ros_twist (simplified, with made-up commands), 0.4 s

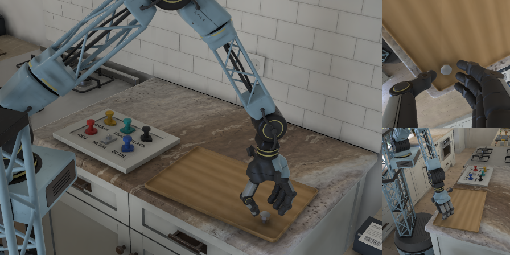R 427 -575 979, 4 -6 -100, 63 -78 7, 45, tips 0 -35 176, 30 32 178, 0 33 178, -30 33 178. Camera -863 -718 1913, 85 25 -47, 29 -96 2

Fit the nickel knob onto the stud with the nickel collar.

twist: {linear: {x: 0.002, y: 0.001, z: -0.004}, angular: {x: 0.00, y: 0.00, z: 0.00}}
gripper: {position: 0.041}
thumb: {thumb_x: 0.000, thumb_y: 0.007, thumb_z: -0.001}
index: {index_x: 0.000, index_y: -0.009, index_z: 0.000}
middle: {middle_x: 0.000, middle_y: -0.007, middle_z: 0.000}
ring: {ring_x: 0.000, ring_y: -0.007, ring_z: 0.000}
